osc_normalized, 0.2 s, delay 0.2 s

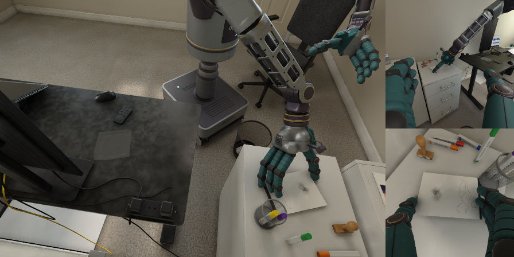R 940 -373 756, 56 -28 -78, -36 -93 8, 180, tips 0 -115 233, 37 91 236, 0 92 237, -37 113 232. L 722 95 994, 26 -96 -7, -97 -26 1, 202, tips 0 120 232, 37 -117 234, 0 -117 234, -37 -117 234. Camera 917 -890 1494, -45 38 -81, 60 80 4

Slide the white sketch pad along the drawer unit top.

[-0.208, -0.001, 0.001, 0.019, 0.031, 0.107, -0.74, 0.000, -0.018, -0.011, 0.000, 0.010, -0.001, 0.000, 0.010, -0.001, 0.000, 0.009, -0.006, -0.001, 0.000, 0.004, 0.000, 0.000, 0.001, -1.00, 0.000, 0.000, 0.000, 0.000, 0.000, 0.000, 0.000, 0.000, 0.000, 0.000, 0.000, 0.000]
